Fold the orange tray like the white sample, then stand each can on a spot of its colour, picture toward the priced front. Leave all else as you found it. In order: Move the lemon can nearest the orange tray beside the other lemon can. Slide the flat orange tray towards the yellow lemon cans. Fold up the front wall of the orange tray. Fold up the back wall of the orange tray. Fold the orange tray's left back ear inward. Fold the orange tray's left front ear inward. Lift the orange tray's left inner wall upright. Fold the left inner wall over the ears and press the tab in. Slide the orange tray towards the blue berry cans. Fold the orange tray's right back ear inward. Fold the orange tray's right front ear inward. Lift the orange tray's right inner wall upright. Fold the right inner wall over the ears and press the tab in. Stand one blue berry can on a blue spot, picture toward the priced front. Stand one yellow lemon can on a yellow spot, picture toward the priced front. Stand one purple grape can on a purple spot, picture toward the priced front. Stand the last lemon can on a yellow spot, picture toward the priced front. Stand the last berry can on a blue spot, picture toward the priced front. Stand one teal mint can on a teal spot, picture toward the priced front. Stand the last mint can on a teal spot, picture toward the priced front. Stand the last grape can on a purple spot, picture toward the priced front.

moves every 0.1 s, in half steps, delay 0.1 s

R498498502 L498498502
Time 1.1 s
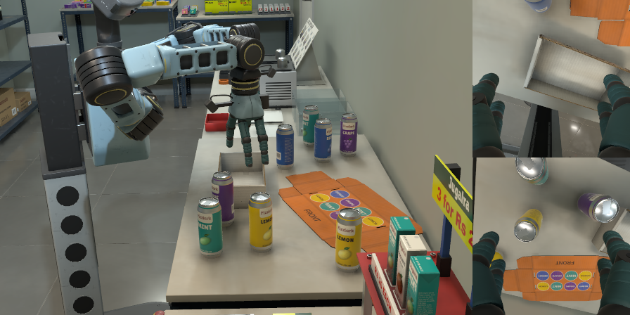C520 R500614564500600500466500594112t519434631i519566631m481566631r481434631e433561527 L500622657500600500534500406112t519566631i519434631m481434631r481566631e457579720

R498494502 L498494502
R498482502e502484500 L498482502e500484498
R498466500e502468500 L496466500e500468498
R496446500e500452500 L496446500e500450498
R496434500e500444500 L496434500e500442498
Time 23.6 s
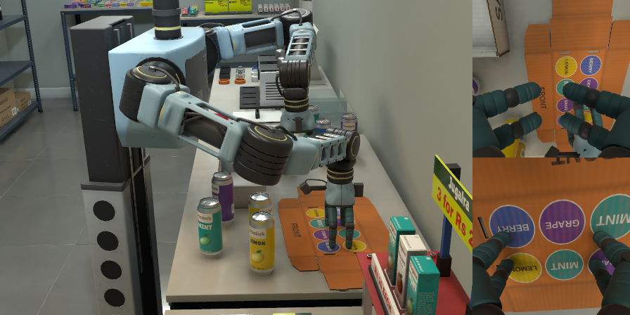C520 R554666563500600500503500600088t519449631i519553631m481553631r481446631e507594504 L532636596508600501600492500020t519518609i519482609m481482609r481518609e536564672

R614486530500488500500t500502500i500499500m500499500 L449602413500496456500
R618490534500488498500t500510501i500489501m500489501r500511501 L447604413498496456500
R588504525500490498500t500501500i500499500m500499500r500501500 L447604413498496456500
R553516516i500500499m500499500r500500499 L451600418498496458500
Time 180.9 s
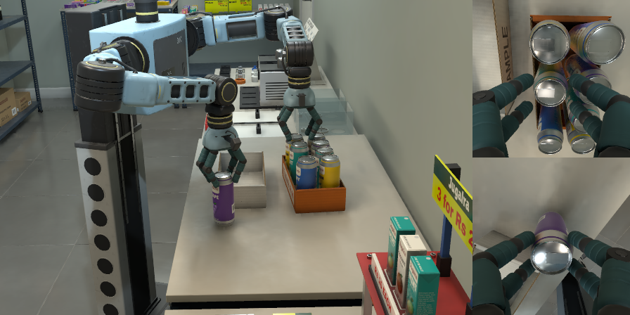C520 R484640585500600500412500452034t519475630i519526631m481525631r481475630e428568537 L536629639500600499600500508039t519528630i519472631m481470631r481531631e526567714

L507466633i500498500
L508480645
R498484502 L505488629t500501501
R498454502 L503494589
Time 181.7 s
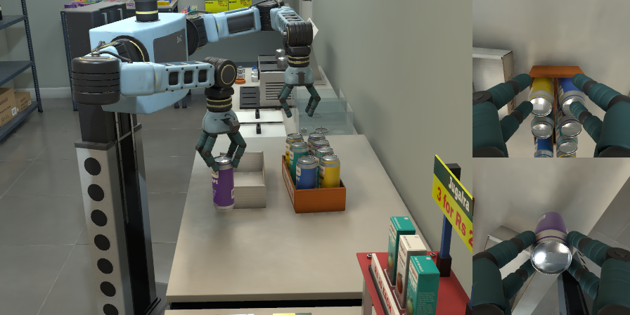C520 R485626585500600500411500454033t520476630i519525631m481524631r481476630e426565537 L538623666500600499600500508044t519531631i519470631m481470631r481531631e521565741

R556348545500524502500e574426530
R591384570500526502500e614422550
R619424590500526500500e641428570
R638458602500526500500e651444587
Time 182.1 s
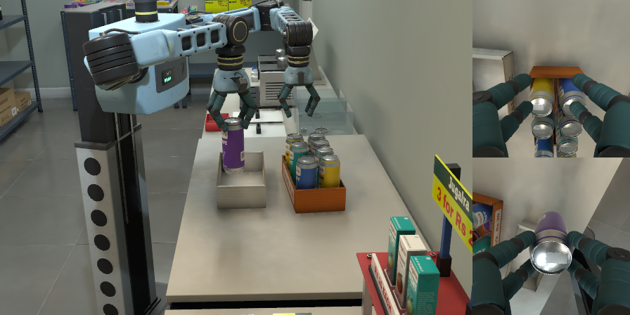C520 R494605592500600500406499466033t520476630i519525631m481524631r481476630e434555540 L537623666500600500600500508044t519531631i519470631m481470631r481531631e521565741

R645482608500526498500e650460601
R647494611500528498500e643476614
R649498613500528496500e634488628
R649500611500528496500e623500639
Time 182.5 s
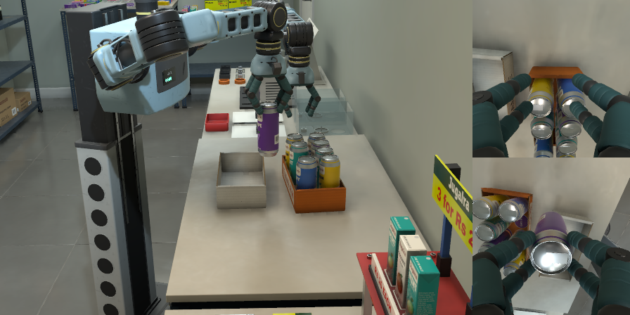C520 R517601607498600499402498480033t520476630i519525631m481524631r481476630e458548554 L538623666500600500600500508044t519531631i519470631m481470631r481531631e521565741

R628500597500524496500
R585500565
hold
R513498511
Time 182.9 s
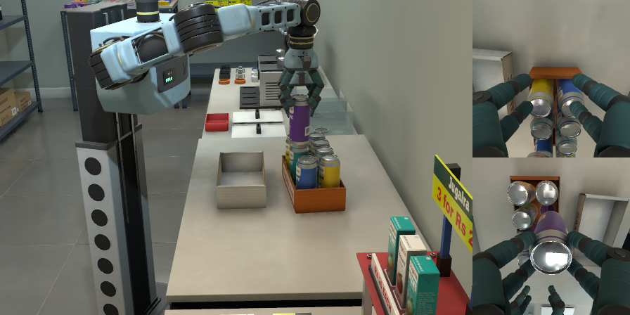C520 R536602621499600499400499491033t520476630i519525631m481524631r481476630e474548574 L538623667500600499600500508044t519531631i519470631m481470631r481531631e521565742

hold
hold
hold
R498536500500498500500
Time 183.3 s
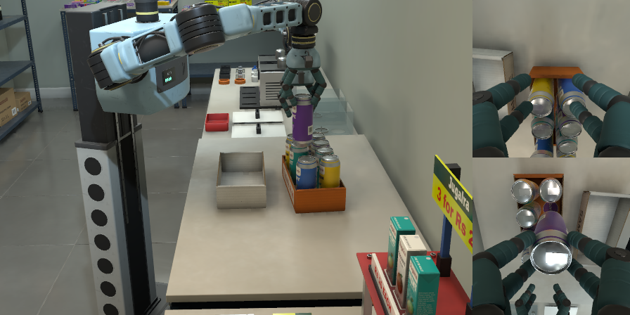C520 R537601622500600500400500492033t520476630i519525631m481524631r481476630e476548576 L538623667500600499600500508044t519531631i519470631m481470631r481531631e521565742

R498572500500496500500
R496604498500494500500
R496616498500492500500
R496620498500492498500
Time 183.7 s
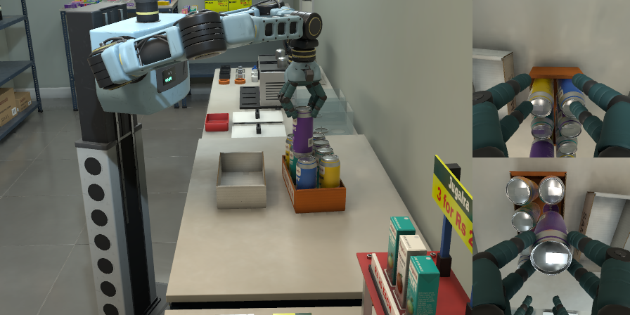C520 R537612622500600499401500490033t520476630i519525631m481524631r481476630e477551575 L538623667500600499600500508044t519531631i519470631m481470631r481531631e521565742

R496618500500492498500
R496606502
R496590502500496500500
R496568500
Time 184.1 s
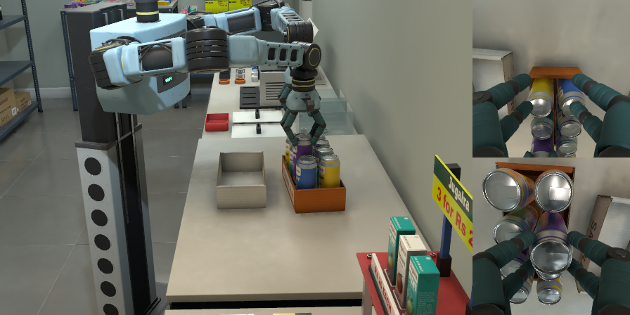C520 R537630622500600499401500486033t520476630i519525631m481524631r481476630e479560574 L538623667500600499600500508044t519531631i519470631m481470631r481531631e521565742

R496550500500498500500
R496530500
hold
hold
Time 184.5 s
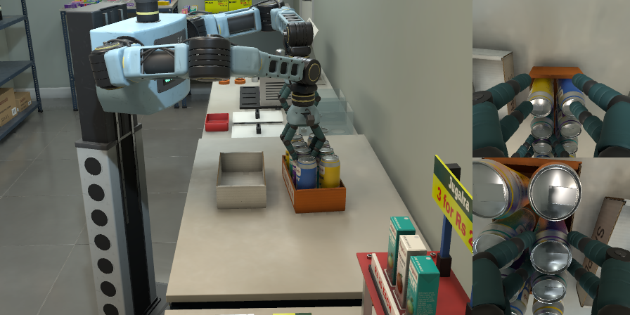C520 R537639622500600499401500485033t520476630i519525631m481524631r481476630e480564574 L538623667500600499600500508044t519531631i519470631m481470631r481531631e521565742

hold
hold
Rt499508498i501487496m501488496r501511497 L502484542t500502500i500497500m500498500r500502500
R498494500t499500500i500499500m500499500r500499500 L507470587
R498466500t500498500i500502500m500502500r500498500 L510458623e444494600
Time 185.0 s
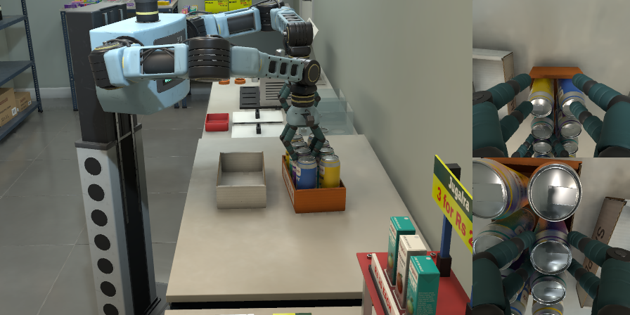C520 R537639622500600499401500485034t520475630i519525631m481525631r481476630e480564574 L538623667500600500600500508045t519531631i519470631m481470631r481531631e520565742

R494434496t500496500i500504500m500504500r500496500 L510454639
R480410470 L508452643
R463406435m500503500e453448442 L507452637
R446418399t500498500m500502500r500498500 L504464599
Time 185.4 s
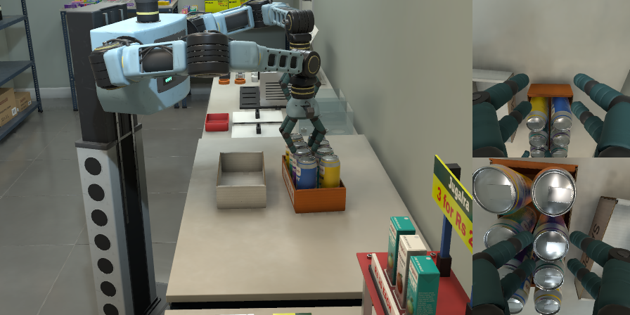C520 R536632621500600499401500485041t519472630i519529631m481528631r481472630e478561573 L540616687500600499600500508049t519532631i519468631m481468631r481532631e511565759

R434432378i500501500 L501478556
R427442365
R425448361t499499501m500501500r500499501
R423450361
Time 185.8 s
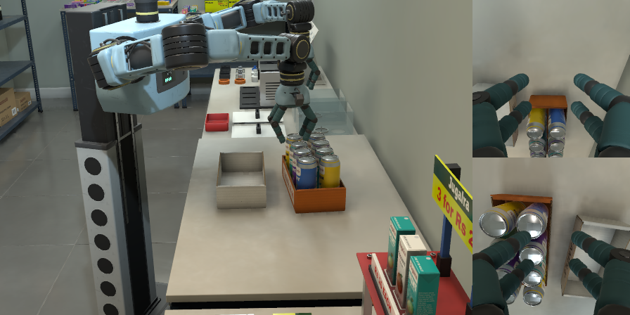C520 R527620605501600500401501485044t519470630i519530631m481530631r481470630e466555559 L541612700500600499600500508049t519532631i519468631m481468631r481532631e504566766

R425454369
R444466403500500502500
R465480443
hold
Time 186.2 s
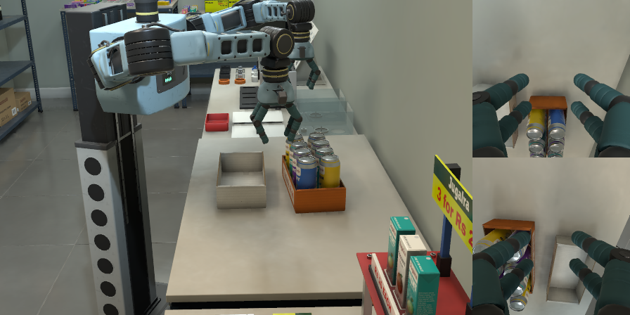C520 R517613585501600500401501485045t519469631i519530631m481530631r481470631e450554547 L541612700500600499600500508049t519532631i519468631m481468631r481532631e504566766

R495498492
hold
hold
hold
